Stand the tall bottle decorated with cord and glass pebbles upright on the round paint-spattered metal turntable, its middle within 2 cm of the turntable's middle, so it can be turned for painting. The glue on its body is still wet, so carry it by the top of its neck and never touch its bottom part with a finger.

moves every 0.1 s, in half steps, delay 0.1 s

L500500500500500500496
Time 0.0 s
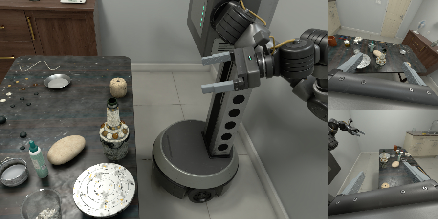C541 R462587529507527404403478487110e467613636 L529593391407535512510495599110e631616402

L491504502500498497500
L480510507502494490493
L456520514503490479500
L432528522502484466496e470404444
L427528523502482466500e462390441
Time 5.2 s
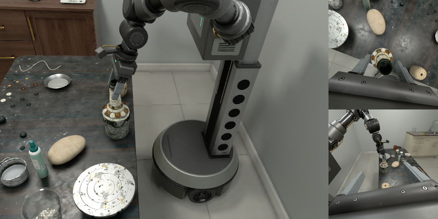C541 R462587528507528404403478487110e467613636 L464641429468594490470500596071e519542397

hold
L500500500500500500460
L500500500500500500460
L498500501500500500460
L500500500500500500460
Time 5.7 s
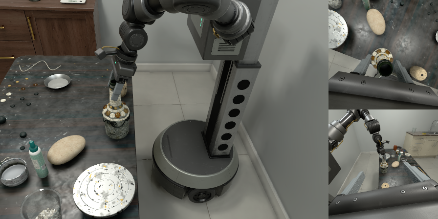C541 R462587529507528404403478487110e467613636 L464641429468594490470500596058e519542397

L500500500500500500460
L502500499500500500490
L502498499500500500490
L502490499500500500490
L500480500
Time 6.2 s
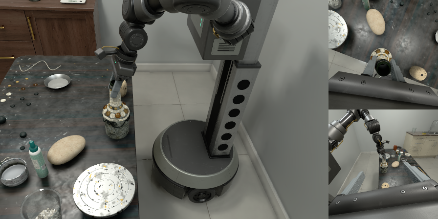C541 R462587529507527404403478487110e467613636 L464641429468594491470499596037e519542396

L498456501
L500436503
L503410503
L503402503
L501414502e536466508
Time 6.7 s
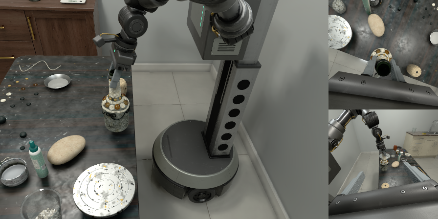C541 R462587528507527404403478487110e467613636 L464629429468594490470500596037e524536398

L500440500e524480506
L500470500
hold
hold
hold
hold
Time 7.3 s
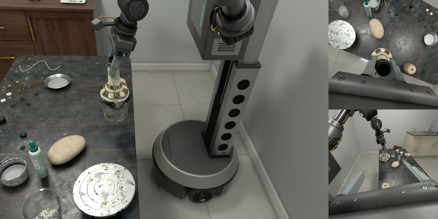C541 R462587528507528404403478487110e467613636 L464619429468594491470500596037e530531399

hold
L501492486
L502490469500496500500
L503486439500492500500
L503484415500490500500
L503482394498488501500
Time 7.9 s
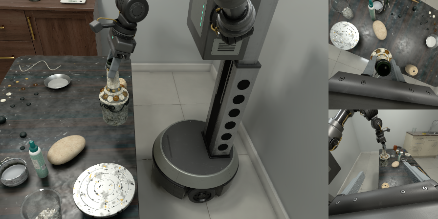C541 R462587529507527404403478487110e467613636 L464618422468594490468500595037e533532396

L502482384498486501500
L503484381498484501500
L503486381500484500500e535532467
L504490380500484500500
L503494378500486500500
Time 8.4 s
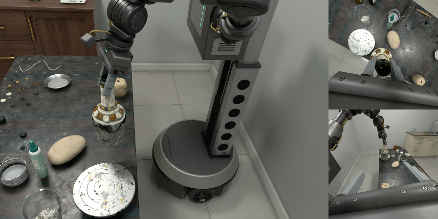C541 R462587529507527404403478487110e467613636 L464615395470594486457500590037e542538388

L503496378498486501500
L503498381498486501500
L502506390498486501500
L501516401500488500500
L501528425500492500500
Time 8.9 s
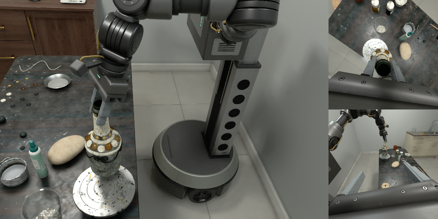C541 R462587528507528404403478487110e467613636 L465616367472594482447500585037e546544384

L502534451
L500532476
L501522492
L498508501
hold
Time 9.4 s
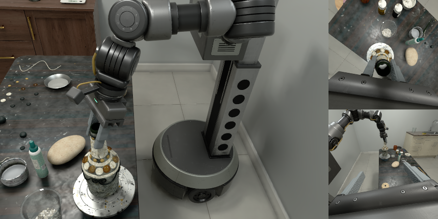C541 R462587528507528404403478487110e467613636 L465624358472594482445500584037e544549381

hold
L501496502
hold
hold
hold
L503494503
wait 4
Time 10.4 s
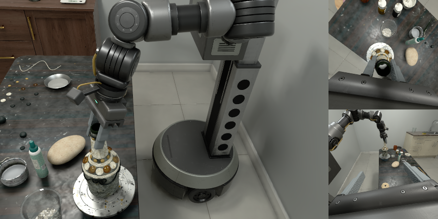C541 R462587528507528404403478487110e467613636 L465624358472594482445500584037e544549381

L501500502
L501504502
L501508502
L501508502
L500508503
L501496502
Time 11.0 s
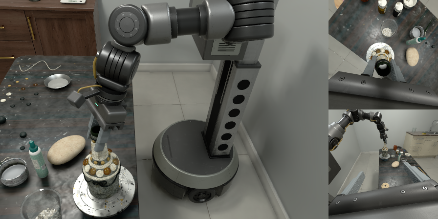C541 R462587528507528404403478487110e467613636 L465626358472594482445500584037e544550381

L501496502
hold
hold
hold
hold
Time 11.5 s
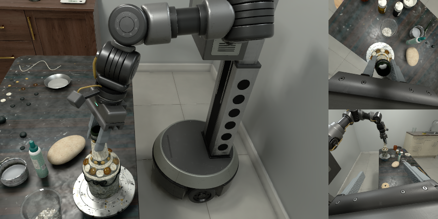C541 R462587528507528404403478487110e467613636 L465626358472594482445500584037e544550381

L501498502500500500520
hold
hold
hold
L500500500500500500510
L503494503
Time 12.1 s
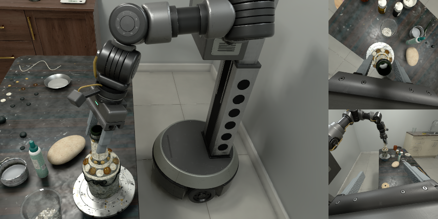C541 R462587529507527404403478487110e467613636 L465626358472594482445500584057e544550381

L507482505500500500511
L515460511
L524438516500500500510
L539424527
L556422537500500500511e557456514
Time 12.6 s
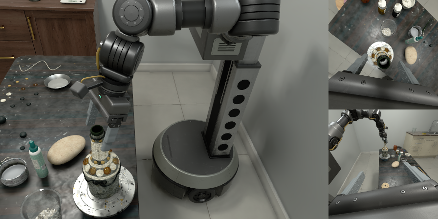C541 R462587528507528404403478487110e467613636 L467619360472594482445500584089e547547382

L565432541e567452519
L566446543500498500510e569448525
L557464538e557460522
L541478528e541470520
L523488514
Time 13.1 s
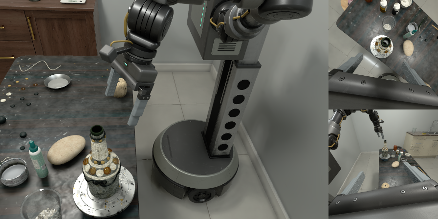C541 R462587529507527404403478487110e467613636 L481605369471594481445500583110e562537386

L510496505
hold
hold
hold
hold
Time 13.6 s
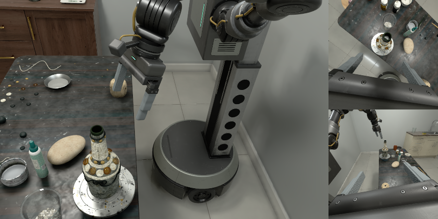C541 R462587529507528404403478487110e467613636 L484603370472594481445500583110e565535387

hold
hold
hold
hold
hold
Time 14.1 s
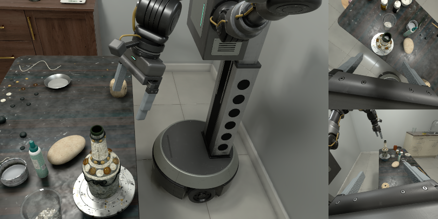C541 R462587529507528404403478487110e467613636 L484603370472594481445500583110e565535387

done
